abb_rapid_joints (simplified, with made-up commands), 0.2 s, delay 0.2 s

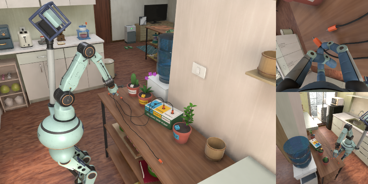R joints -12 21 127 109 20 52, 459 194 64, 40 45 -80, -69 -42 -59, 14, tips 0 28 102, 11 1 143, -5 -2 140. Torso joints 284. Base. Camera -182 -1401 1017, 42 77 -48, 88 -48 1
MoveAbsJ [-12.3,21.4,127.1,108.8,20.4,52.4], v10, fine, tool0;
g_MoveTo 14.1;
Set_thumb [0.0,28.5,102.2];
Set_index [10.9,0.8,143.4];
Set_middle [-5.2,-2.2,139.9];
Set_torso [284.2];
Set_base [0.0,0.0,0.0];

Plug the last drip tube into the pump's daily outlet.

MoveAbsJ [-12.3,20.4,127.7,109.2,19.9,50.5], v20, fine, tool0;
g_MoveTo 10.9;
Set_thumb [0.0,28.7,101.9];
Set_index [-2.0,-3.3,136.6];
Set_middle [7.9,-2.7,132.1];
Set_base [-0.1,0.1,0.0];
